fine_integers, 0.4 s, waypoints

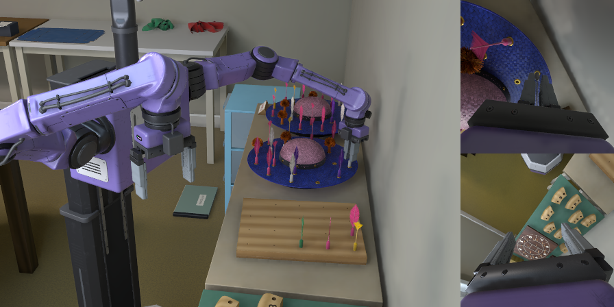R 402 -331 440, 0 0 -100, 39 92 0, 94. L 484 619 91, 0 0 -100, 92 -39 0, 14. Base. Camera 959 -1064 965, -44 78 -45, 87 49 0
40204,-33148,43954,6218,30787,11,9400,48408,61946,9139,-26139,-17389,-14,1370,0,0,0

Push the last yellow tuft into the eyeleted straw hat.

40222,-33132,43938,6219,30788,8,9400,48426,61977,10271,-26142,-17419,9,2202,2,0,2
